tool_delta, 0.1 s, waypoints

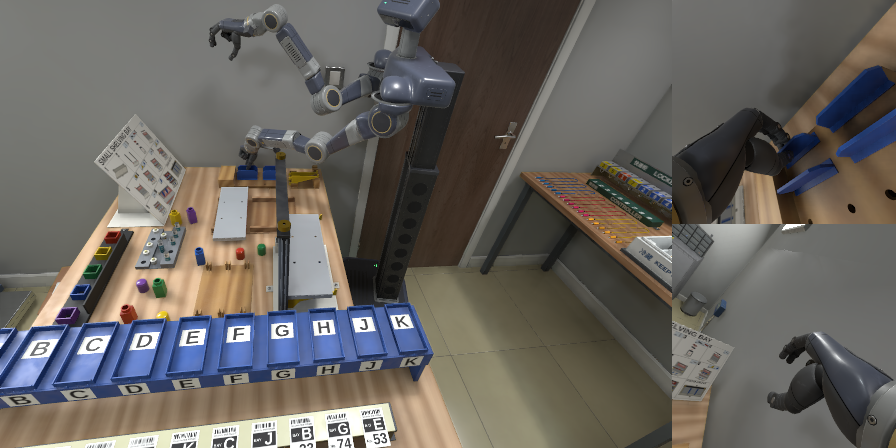R -378 258 1288, -46 85 26, -84 -51 17, 56, tips 15 11 124, 23 82 125, 6 82 125, -10 40 66, -22 40 59. L -339 762 1368, -31 95 -5, 15 0 -99, 0, tips 16 -40 123, 23 -53 125, 8 -53 125, -10 -40 58, -20 -36 58. Base. Camera 1610, 6 61 79, 100 -10 0

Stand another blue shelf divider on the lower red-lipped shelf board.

R500500500500500500501t501500500i500500500m500499500r500500500l500500499 L495500486500501499500t503476488i498512495m497513493r500499500l501499500 B500500500
